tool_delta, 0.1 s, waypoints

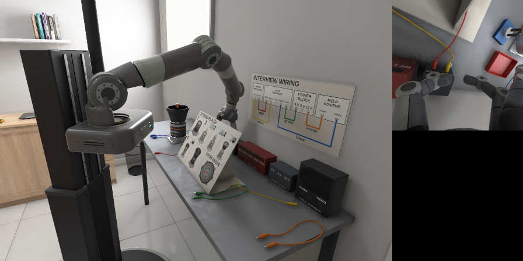R 171 456 1255, -14 97 18, -66 -23 72, 23, tips 0 -24 158, 30 124 157, 0 22 160, -30 126 156. Base. Camera 579, 0 33 94, 100 -1 0

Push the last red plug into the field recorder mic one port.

R497524485502504487501t500500500i500500500m500500500r500499500 B500500500
